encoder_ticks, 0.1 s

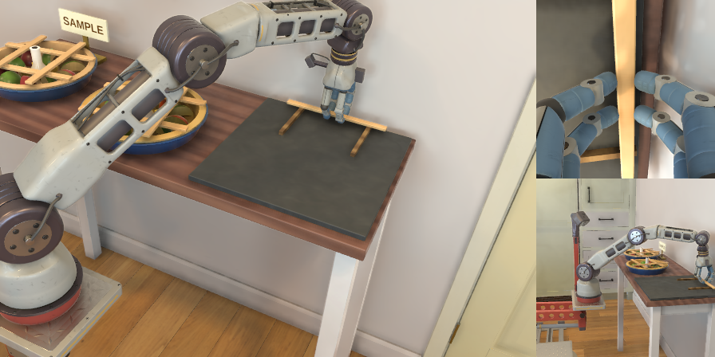R joints 32 48 47 4 79 -33, 964 -377 35, 13 0 -99, 99 1 13, 14, tips 18 -14 146, 18 16 147, -18 15 146, -18 -14 146. Torso joints 199. Base. Camera -177 -669 683, 75 30 -60, 42 -91 7
2408,2594,2577,2093,2951,1676,14,18,-14,146,18,16,147,-18,15,146,-18,-14,146,199,0,0,2048

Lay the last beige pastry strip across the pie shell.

2408,2595,2571,2092,2958,1677,0,18,-13,146,18,10,145,-18,9,144,-18,-10,145,199,0,0,2048
